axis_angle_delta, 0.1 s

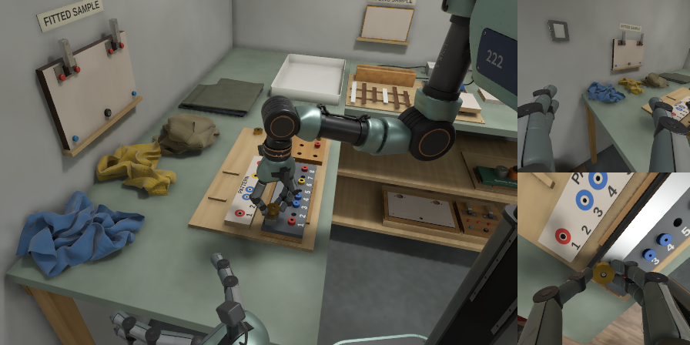R 408 -222 72, 0 0 -100, -94 -35 0, 25, tips 0 -23 145, 12 18 147, -12 19 147. L 593 104 229, 63 -77 -7, -77 -63 -5, 126, tips 0 75 145, 12 -74 147, -12 -74 147. Base. Camera 525 388 635, -10 -79 -60, -99 11 3

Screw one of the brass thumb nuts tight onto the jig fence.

right position: 0.0 0.1 0.1; rotation: 0.00 0.00 1.00 28.0; gripper: 2.9; thumb: 0.0 -0.3 0.0; index: 0.0 0.3 0.0; middle: 0.0 0.4 0.0
left position: 0.0 0.0 0.0; rotation: 0.48 -0.88 -0.06 0.1
